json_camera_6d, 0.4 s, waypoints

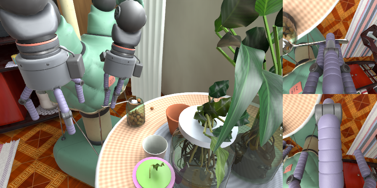R -166 49 403, 3 83 56, -43 51 -74, 102. L -90 24 562, -26 90 36, -43 23 -87, 14. Camera 451, -3 -83 -55
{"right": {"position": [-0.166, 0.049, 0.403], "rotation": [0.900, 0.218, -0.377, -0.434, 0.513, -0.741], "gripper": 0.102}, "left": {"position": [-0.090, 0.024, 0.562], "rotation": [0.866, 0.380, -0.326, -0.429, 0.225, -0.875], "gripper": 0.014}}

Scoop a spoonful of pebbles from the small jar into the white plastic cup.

{"right": {"position": [-0.165, 0.049, 0.403], "rotation": [0.900, 0.218, -0.378, -0.435, 0.512, -0.741], "gripper": 0.102}, "left": {"position": [-0.086, 0.020, 0.557], "rotation": [0.879, 0.395, -0.267, -0.352, 0.158, -0.923], "gripper": 0.000}}
